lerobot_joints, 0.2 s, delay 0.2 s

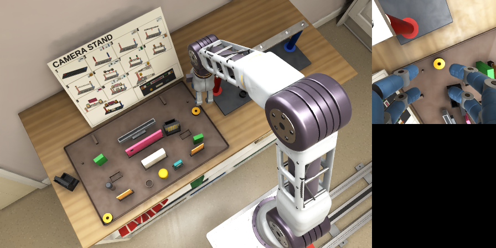R joints 3 22 110 0 48 -161, 778 -23 148, 0 0 -100, -93 37 0, 42, tips 19 -29 147, 18 29 146, -18 29 146, -18 -29 146. Torso joints 420. Camera 418 272 1097, 29 -19 -94, -54 -84 0
{"j1.pos": 2.6, "j2.pos": 21.6, "j3.pos": 110.0, "j4.pos": -0.2, "j5.pos": 48.3, "j6.pos": -160.5, "grip.pos": 33, "thumb_x.pos": 18.6, "thumb_y.pos": -28.8, "thumb_z.pos": 146.6, "index_x.pos": 18.4, "index_y.pos": 29.0, "index_z.pos": 146.3, "middle_x.pos": -18.4, "middle_y.pos": 28.5, "middle_z.pos": 146.2, "ring_x.pos": -18.4, "ring_y.pos": -28.6, "ring_z.pos": 146.3, "t1.pos": 420.0}

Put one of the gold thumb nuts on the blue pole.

{"j1.pos": -1.1, "j2.pos": 27.9, "j3.pos": 114.3, "j4.pos": 0.5, "j5.pos": 37.5, "j6.pos": -164.3, "grip.pos": 33, "thumb_x.pos": 18.6, "thumb_y.pos": -28.8, "thumb_z.pos": 146.6, "index_x.pos": 18.4, "index_y.pos": 29.0, "index_z.pos": 146.2, "middle_x.pos": -18.4, "middle_y.pos": 28.6, "middle_z.pos": 146.1, "ring_x.pos": -18.4, "ring_y.pos": -29.1, "ring_z.pos": 146.2, "t1.pos": 420.0}
